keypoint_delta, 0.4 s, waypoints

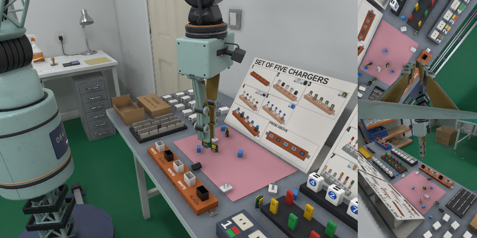R 54 333 581, 0 100 1, -59 1 -81, 13. Base. Camera 536, -2 45 89, 100 5 0

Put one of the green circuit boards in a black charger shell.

R486567462495501482501500511 B500500500
